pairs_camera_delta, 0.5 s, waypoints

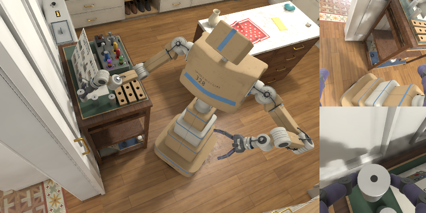R -490 -86 1359, -73 32 60, 5 -85 52, 37, tips 0 -26 145, 0 28 146. L 313 203 1174, -76 14 63, -12 -99 7, 126, tips 0 75 146, 0 -74 147. Base. Camera 2224, 8 -52 -85

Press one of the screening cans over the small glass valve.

R: position x=+109 y=-33 z=-4 rotation rx=+0.5 ry=-0.6 rz=-7.5 grip=-15 thumb thumb_x=+0 thumb_y=+33 thumb_z=-16 index index_x=+0 index_y=-49 index_z=-27 | L: position x=+0 y=+0 z=+0
